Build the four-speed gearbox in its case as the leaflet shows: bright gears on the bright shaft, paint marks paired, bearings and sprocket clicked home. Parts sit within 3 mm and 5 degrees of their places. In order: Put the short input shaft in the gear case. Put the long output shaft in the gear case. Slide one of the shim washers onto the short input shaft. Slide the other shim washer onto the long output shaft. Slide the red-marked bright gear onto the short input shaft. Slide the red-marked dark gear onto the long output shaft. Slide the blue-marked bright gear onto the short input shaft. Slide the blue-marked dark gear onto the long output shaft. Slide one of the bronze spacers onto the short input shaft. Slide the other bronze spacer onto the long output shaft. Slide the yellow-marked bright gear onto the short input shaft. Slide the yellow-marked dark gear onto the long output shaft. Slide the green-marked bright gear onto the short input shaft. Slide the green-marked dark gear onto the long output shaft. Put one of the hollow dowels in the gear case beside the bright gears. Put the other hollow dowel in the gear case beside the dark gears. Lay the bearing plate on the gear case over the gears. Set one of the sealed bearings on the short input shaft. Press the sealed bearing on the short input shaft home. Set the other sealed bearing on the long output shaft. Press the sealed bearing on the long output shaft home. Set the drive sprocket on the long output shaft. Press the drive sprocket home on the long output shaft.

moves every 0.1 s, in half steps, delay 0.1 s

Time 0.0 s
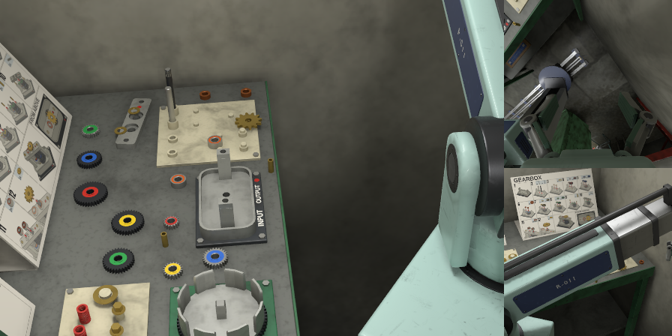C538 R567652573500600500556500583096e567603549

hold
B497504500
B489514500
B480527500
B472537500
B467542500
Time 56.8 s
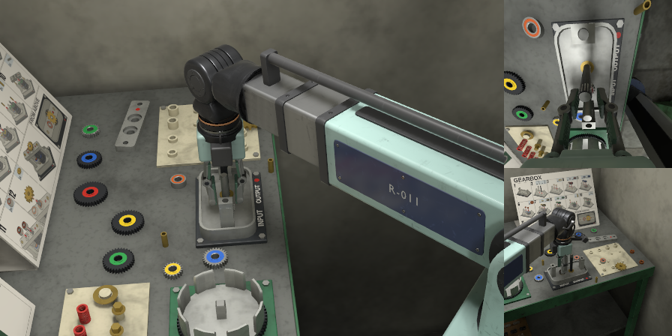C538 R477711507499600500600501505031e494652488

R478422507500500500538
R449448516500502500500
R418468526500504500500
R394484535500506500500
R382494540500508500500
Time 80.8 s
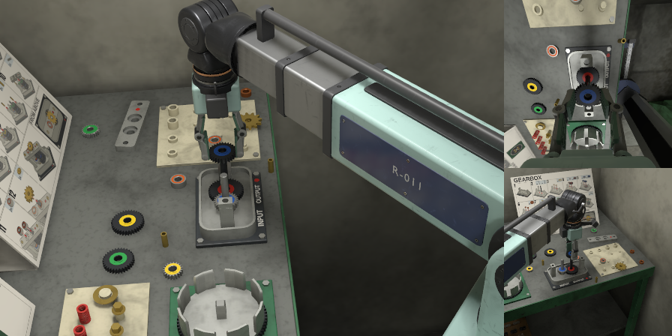C538 R477699517500600500600500506042e492642497

R500576500
R500574500
R500558500
R500542500
R500522500
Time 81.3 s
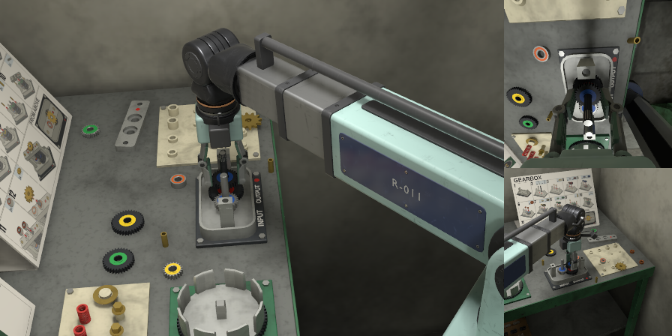C538 R477713517500600500600500506042e492654497

hold
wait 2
R500500500500500500510
R500500500500500500508
hold
hold
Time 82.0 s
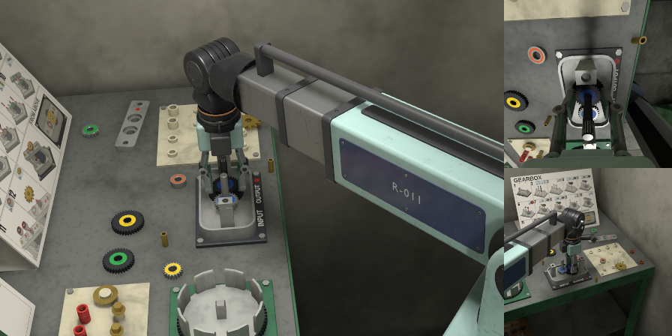C538 R477716517500600500600500506043e492656497

hold
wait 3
R500478500
R500454506
R503442524
R506446548
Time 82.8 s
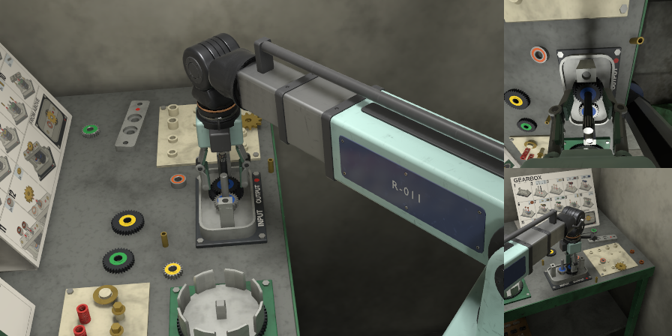C538 R477713517500600500600500506050e492653498

R506460580
R511470606
R512480623
R513488630
R512494631
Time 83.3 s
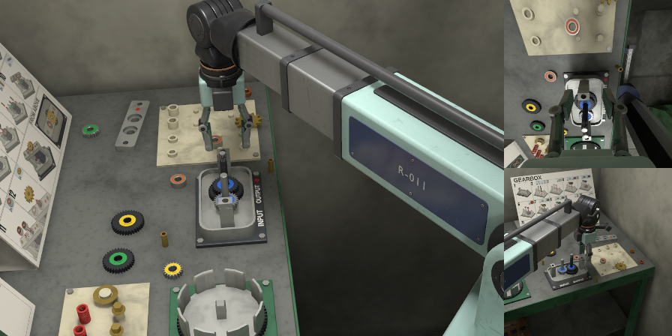C538 R478704534500600500600500506050e493646513

R512498631500500500484
R512504631
R513508630
R513512630
R513516630
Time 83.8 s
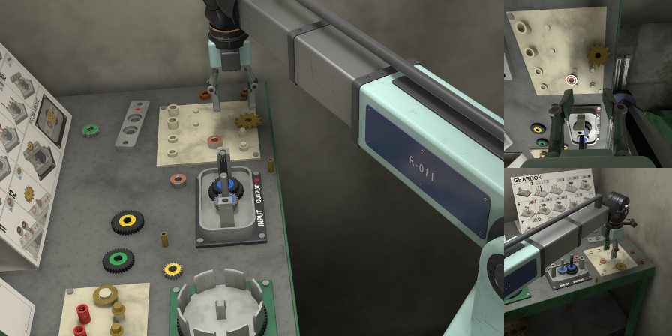C538 R481704562500600499600500506050e493646540

R512522628
R512528628
R510540621
R511550611
R508560585
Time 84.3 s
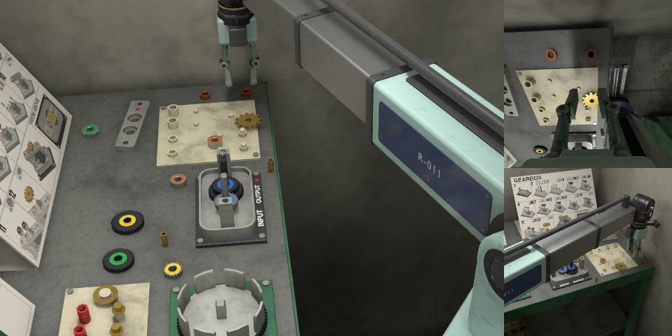C538 R484709589500600499600500505034e494651566

R506560556
R503544530
R502522513
hold
hold
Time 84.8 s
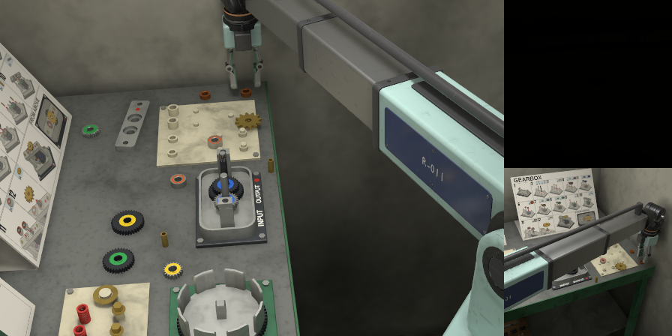C538 R485719601500600500600500505034e495660578

hold
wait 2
R499518499
R499534499
R499534499
hold
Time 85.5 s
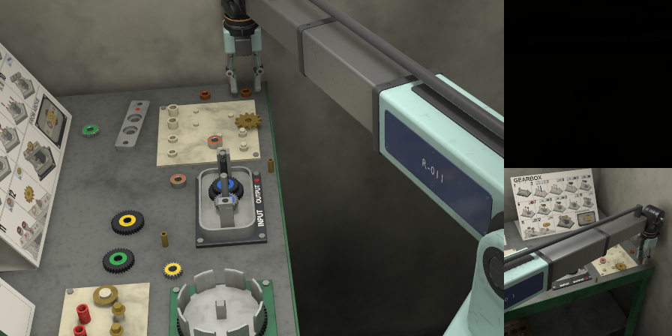C538 R485722601500600500600500506034e495662578

hold
hold
R500500500500500500466
hold
hold
hold
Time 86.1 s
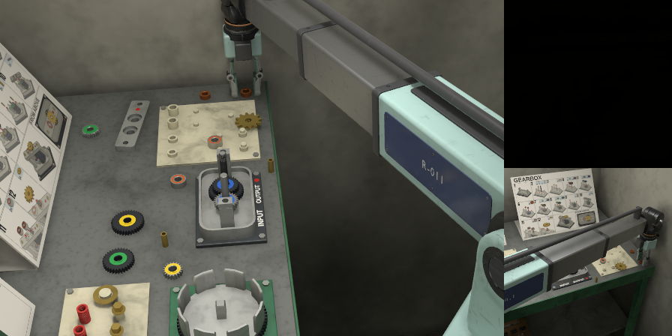C538 R485724601500600500600500506025e495664578

hold
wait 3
R500472497
R499442492
R500410470
R497398446
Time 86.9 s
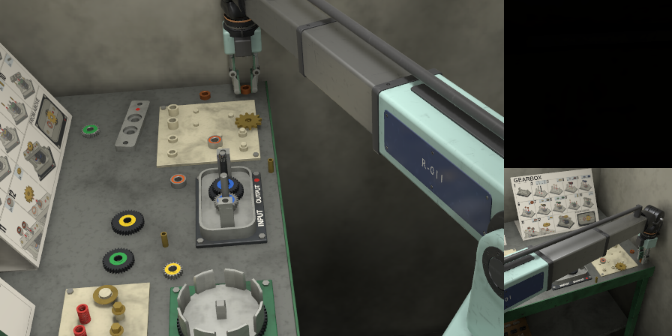C538 R485720600500600500600500506021e495661578

R494402417
R491416393
R491434377
R491448369
R489458365
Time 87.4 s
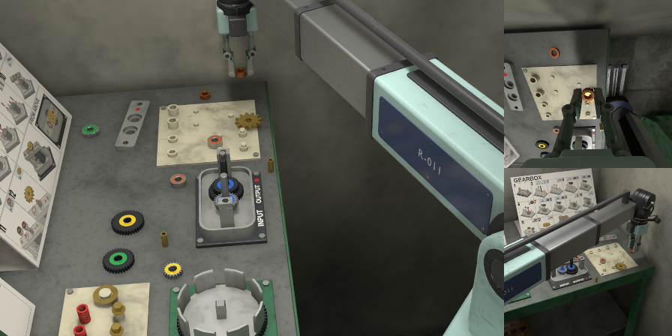C538 R483701583500600500600500506021e494644561

R489468362
R487474360
R490480360
R489484359
R489490359
